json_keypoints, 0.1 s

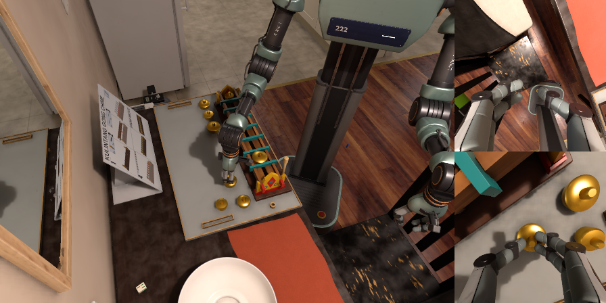R 430 -331 803, 0 0 -100, 99 13 0, 13, tips 0 -15 146, 12 15 146, -12 14 147. L 523 260 967, -1 1 -100, 8 -100 -1, 24, tips 0 21 145, 12 -20 147, -12 -20 146. Base. Camera 1083 -114 1800, -60 -21 -77, -33 94 0
{"right": {"points": [428.9, -330.9, 923.3, 413.3, -333.2, 803.2, 445.7, -329.0, 803.4], "thumb": [0.0, -15.2, 145.5], "index": [11.5, 15.2, 146.4], "middle": [-11.5, 14.1, 147.1]}, "left": {"points": [523.7, 257.9, 1087.2, 524.8, 237.8, 966.9, 521.1, 281.2, 967.5], "thumb": [0.0, 21.0, 145.3], "index": [11.5, -19.6, 146.6], "middle": [-11.5, -19.7, 146.4]}, "base": [0.0, 0.0, 0.000]}

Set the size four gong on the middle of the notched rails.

{"right": {"points": [428.7, -330.7, 921.8, 417.6, -332.4, 801.8, 441.4, -329.4, 801.9], "thumb": [0.0, -10.2, 145.5], "index": [11.5, 11.3, 146.4], "middle": [-11.5, 8.1, 146.1]}, "left": {"points": [523.7, 258.1, 1087.1, 524.7, 237.6, 966.9, 521.0, 281.6, 967.5], "thumb": [0.0, 21.2, 145.7], "index": [11.5, -20.3, 146.2], "middle": [-11.5, -19.4, 146.6]}, "base": [-0.2, 0.0, 0.000]}
